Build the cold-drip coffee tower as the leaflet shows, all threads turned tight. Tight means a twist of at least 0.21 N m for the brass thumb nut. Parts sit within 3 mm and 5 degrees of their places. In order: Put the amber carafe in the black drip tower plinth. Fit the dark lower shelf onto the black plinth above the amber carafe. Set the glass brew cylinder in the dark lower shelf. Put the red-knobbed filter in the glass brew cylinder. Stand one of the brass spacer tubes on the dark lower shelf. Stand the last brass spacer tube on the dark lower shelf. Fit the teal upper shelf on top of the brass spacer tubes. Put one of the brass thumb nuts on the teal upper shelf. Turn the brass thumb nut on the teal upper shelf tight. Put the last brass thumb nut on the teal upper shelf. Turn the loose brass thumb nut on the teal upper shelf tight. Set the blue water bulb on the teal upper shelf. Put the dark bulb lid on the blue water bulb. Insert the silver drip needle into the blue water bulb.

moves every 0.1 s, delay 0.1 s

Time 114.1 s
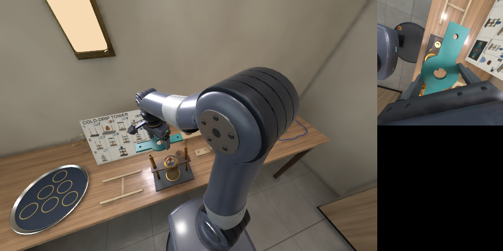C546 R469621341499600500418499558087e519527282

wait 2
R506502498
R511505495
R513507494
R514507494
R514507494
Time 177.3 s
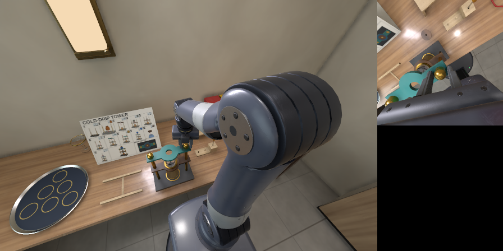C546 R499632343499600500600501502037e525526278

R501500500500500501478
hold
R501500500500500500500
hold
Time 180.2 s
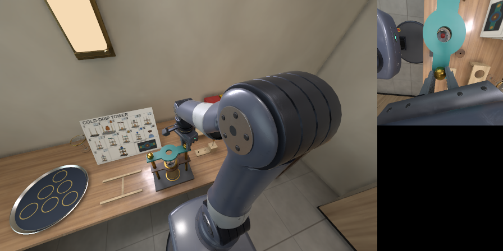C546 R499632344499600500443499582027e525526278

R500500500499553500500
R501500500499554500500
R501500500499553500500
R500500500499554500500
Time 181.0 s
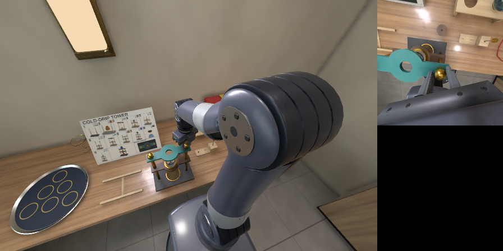C546 R499632344499600501575501566036e525526278

R501500499500496500500
R501500500500478500500
R501500500500457500500
R501500500500448500500
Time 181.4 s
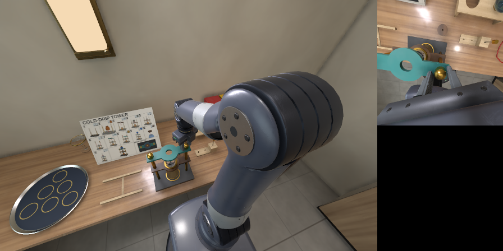C546 R499632344499600500566501575036e525526278

R500500500500446500500
R500500500500446501500
R501500500500446501500
R501499500501446500500
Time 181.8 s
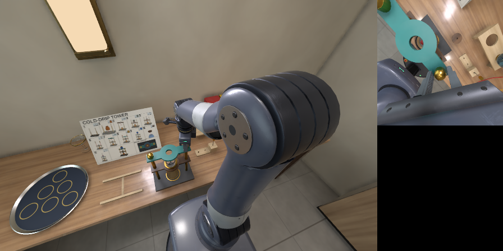C546 R499632344499600500493500600036e525527279

R500499500501446500500
R500500499500446500500
R501500500500446500500
R501500500500446501500
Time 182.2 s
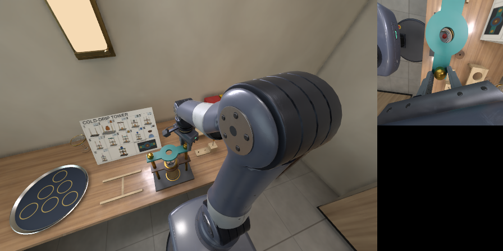C546 R499632344499600500423499564036e525526278

R501500500500445501500
R501500500500446500500
R500499500501446500500
R500499500501445500500
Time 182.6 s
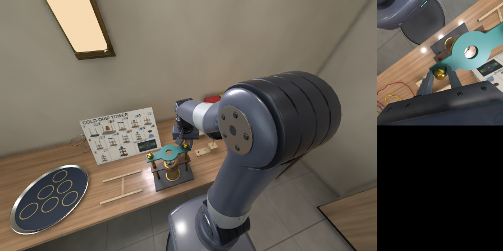C546 R499633344499600500401499488036e525526279

R501500499500446500500
R501500500500446500500
R500500500500446501500
R500500500500446501500
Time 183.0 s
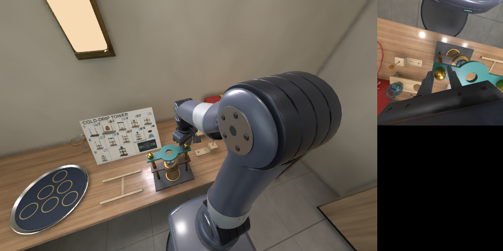C546 R499632343499600500440499420036e525526278

R501500500500446500500
R501499500501446500500
R500499500501446500500
R501500500500446500500
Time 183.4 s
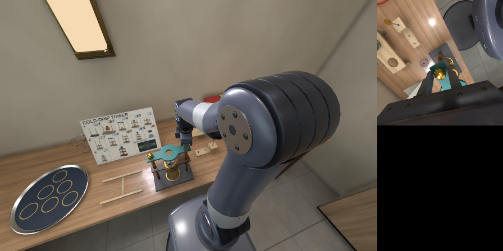C546 R499632344499600500517500401036e525526278

R501500500500446500500
R501500500500446501500
R500500499501449501500
R500500500501468500500
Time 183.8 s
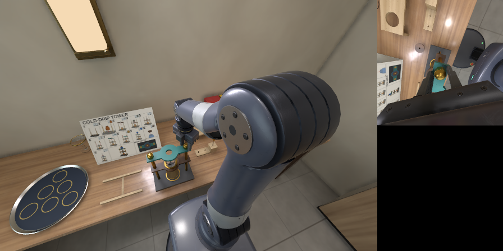C546 R499632344499600500583501445036e525527279

R501499500500489500500
hold
R500500500500500500479
R500500500
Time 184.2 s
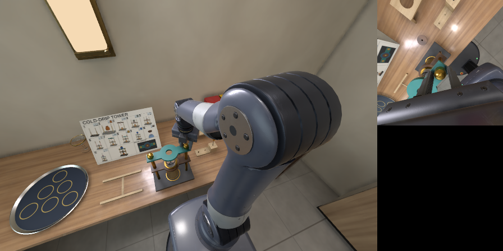C546 R499632344499600500595501470036e525526278

hold
hold
hold
hold
R500500500500522500500
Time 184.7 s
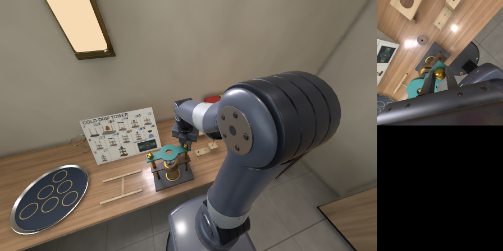C546 R499632344499600500596501470027e525526279

R500500500500545500500
R500500500500552500500
R500500500500553500500
R501500500499553500500
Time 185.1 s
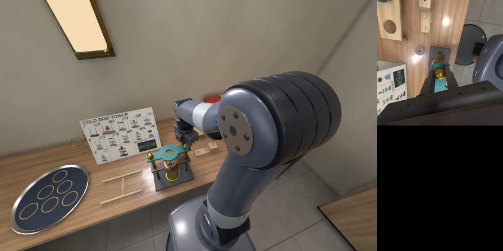C546 R499632344499600500561501421027e525527278

R501500500499553500500
R501500500499553500500
R501500500499554499500
R500499500499554499500
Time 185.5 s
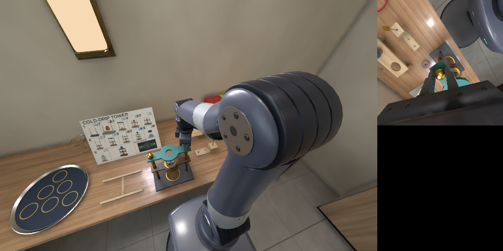C546 R499632344498600500486500401027e525526278

R500499500499553500500
R500499500499552500500
R500499500499553500500
R500499500499553500500
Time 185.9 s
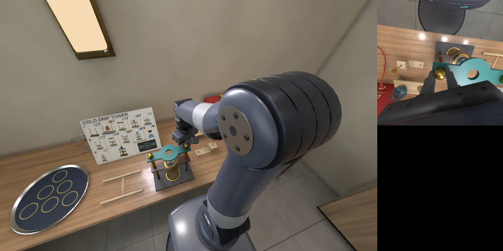C546 R499633344499600500419500441027e525526278

R500499500499553500500
R500499500499553500500
R500499500500553500500
R500499500500554500500
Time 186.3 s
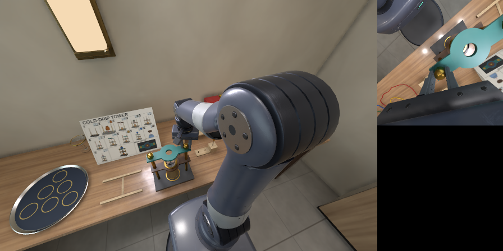C546 R499633344499600500401499516027e525527279

R500499500500551500500
R500499500500537500500
R500499500500523500500
R500499500500516500500
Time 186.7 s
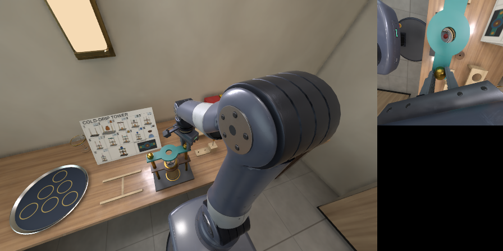C546 R499633344499600500430499571027e525527279

R500499500500515500500
R500499500500515500500
R500499500500515500500
R500499500500515500500
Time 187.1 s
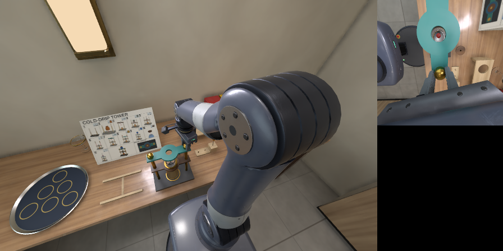C546 R499633344499600500448499586027e525526279

R500499500500515500500
R500499500500515500500
R500499500500514500500
R500499500500511500500
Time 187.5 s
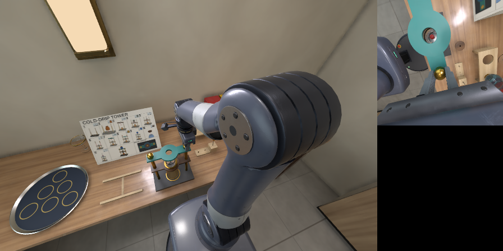C546 R499633344499600500468499595027e525526278

R500499500500508500500
R500499500500506500500
R500500500500497500500
hold
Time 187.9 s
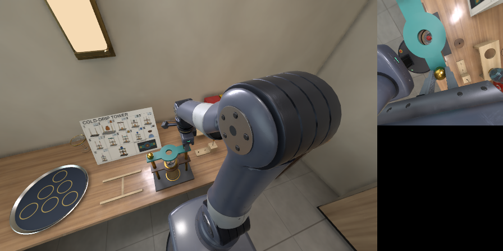C546 R499633344499600500477499597027e525526278

R501500500500498500500
hold
hold
R500500500500508500500
R500500500500515500500
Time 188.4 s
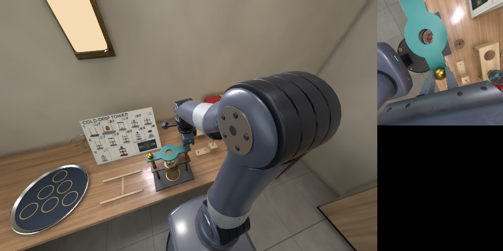C546 R499633344499600500475499597027e525526279

R500500500500512500500
hold
hold
R501500500500501500516
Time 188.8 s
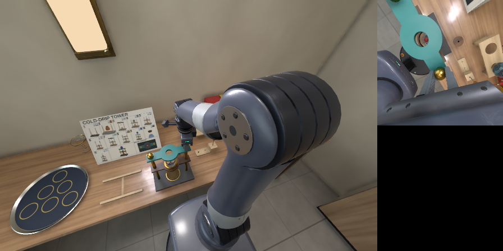C546 R499633344499600500487500599027e525526279

hold
hold
hold
hold
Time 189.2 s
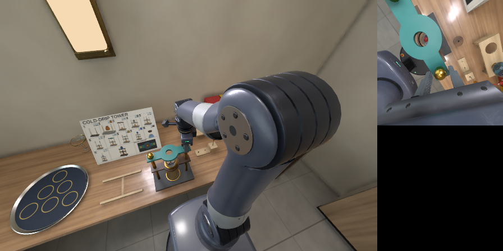C546 R499633344499600500488500599043e525526278

hold
R500487500
R501475502500499500513
R505470510500495500500
R509473521500490500528
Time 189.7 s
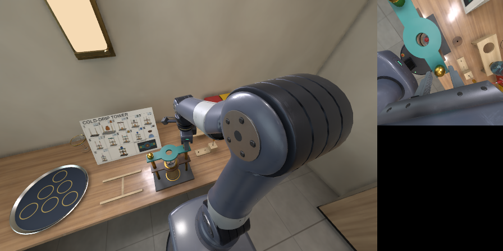C546 R499627344499600500488500599046e526526276

R512484530499485500500
R513496535499482500526
R514502536500482500500
R514503535501482500519
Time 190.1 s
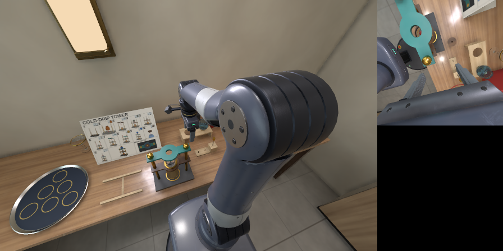C546 R503620356499600499468500595082e525527282

R514505534501481500500
R513508533500481500507
R513512532500482500500
R513514531500482500500
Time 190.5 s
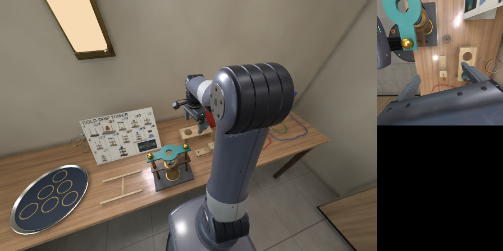C546 R509622370499600499443500582106e524530295

R513516531501482500500
R512519531501482500500
R512520529500482500500
R512520529500481500500
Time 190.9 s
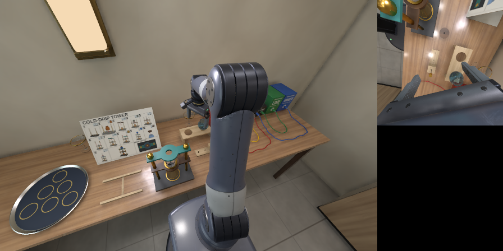C546 R515630384499600500423499563106e524535309

R512520530501481500500
R512520530501482500500
R512520530501482500500
R512520530501482500500
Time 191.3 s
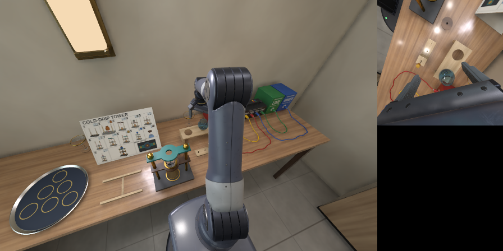C546 R520639397499600499408500539106e525543322

R512519530501481500500
R512519529500482500500
R512520528500483500500
R510519525501484500500
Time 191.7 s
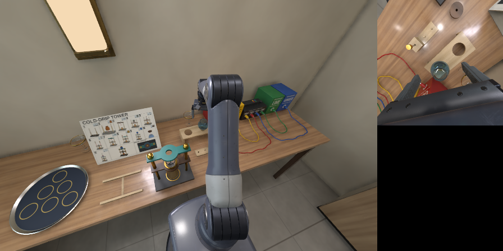C546 R526647411499600499401499513106e527553334

R507517518501489500500
R504515509501494500500
R502509503
hold
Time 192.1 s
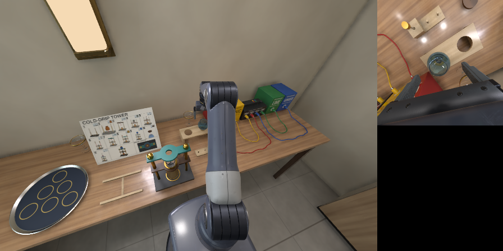C546 R529656419499600500400499495106e528562342

hold
R500499499
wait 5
R500498498
hold
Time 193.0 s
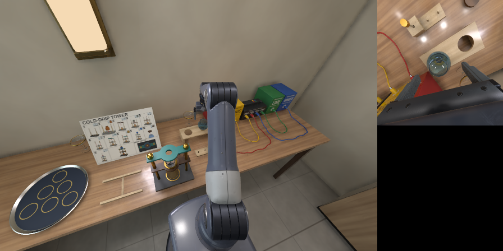C546 R529656419500600500400500495106e528562342

hold
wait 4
R502508498
R504517498
R503523499
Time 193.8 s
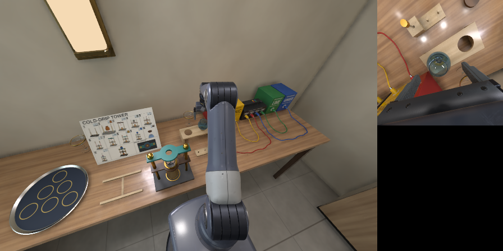C546 R529657419500600500400500495106e528562342

R502525499
R501527499
R501525499500500499488
R500519499
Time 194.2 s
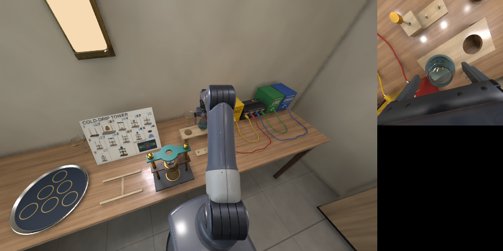C546 R530669419500600500400500495106e529567346

R499513499
R500506499
hold
hold
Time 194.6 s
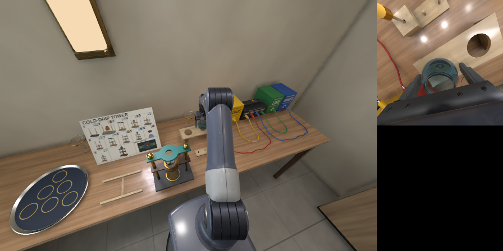C546 R530675418500600500400500495094e528570348

R500499499500500501475
hold
hold
hold
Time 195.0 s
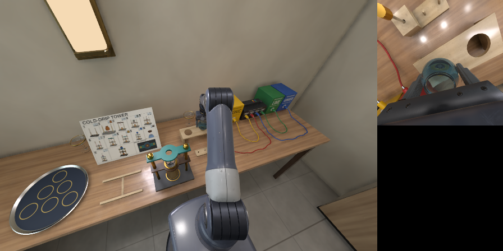C546 R530675419500600500400500495080e529570348

hold
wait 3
R501487499
R500473498
R496460493
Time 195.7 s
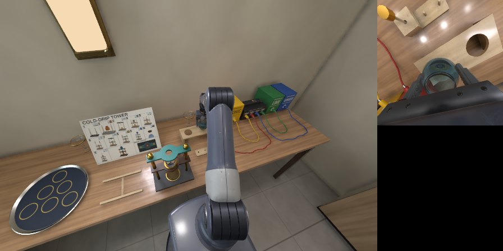C546 R530672418500600500400500495080e529569347

R491455486500501500500
R486457475500502499500
R481462467500503500500
R478464463500504500500
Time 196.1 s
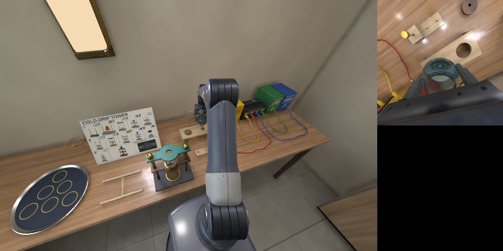C546 R525654411500600500400500497080e527557338

R478465463499504500500
R478465462499504500500
R479465462500504500500
R478464463500503500500
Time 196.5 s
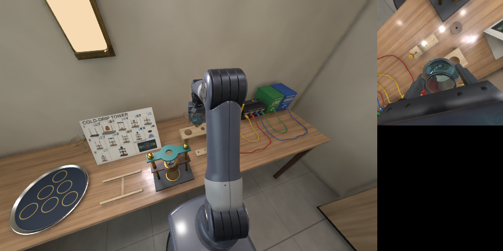C546 R515639395500600500400500503080e523543322

R478464463499503501500
R478465463499504501500
R478466463499504500500
R477468462500504500500
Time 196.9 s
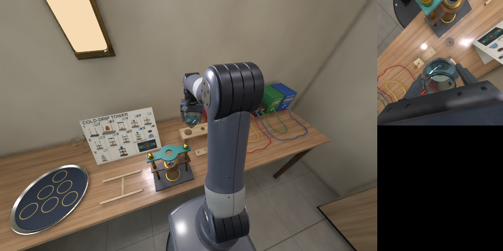C546 R505624380500600500400500508080e521534305

R477471460500504500500
R475475457499503500500
R474481456499503501500
R473488455500504501500
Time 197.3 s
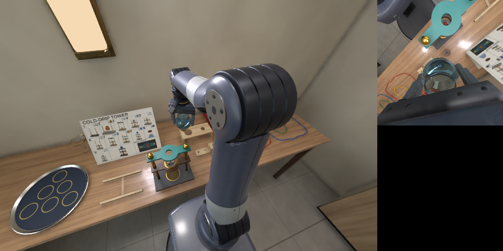C546 R494613362500600500401500513080e522528289

R473494454499504500500
R473498456499504500500
R475502460
R482506471500502501500
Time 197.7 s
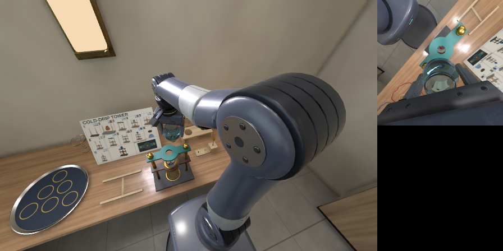C546 R483611343500600500402500519080e525526276

R490508482
R496505493
hold
hold
